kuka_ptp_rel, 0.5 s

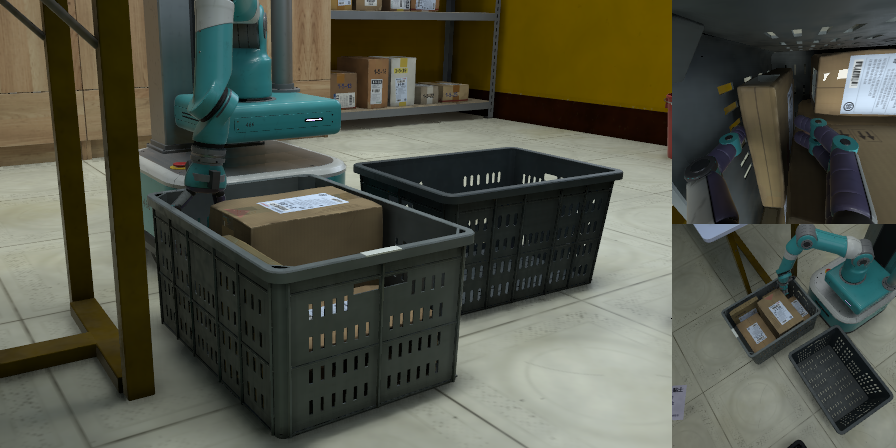R joints 33 60 103 -35 16 -98, 378 -242 191, 0 -15 -99, 0 99 -15, 48, tips 0 -46 122, 10 17 123, -10 17 123. Torso joints 28. Camera 1524 -701 557, -81 52 -28, 54 84 1

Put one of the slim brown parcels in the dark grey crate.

PTP_REL {A1 -0.01, A2 1.71, A3 -0.96, A4 -1.59, A5 -0.74, A6 2.02}
GRIP(49.5)
SET_thumb({thumb_x 0.0, thumb_y -2.3, thumb_z 0.9})
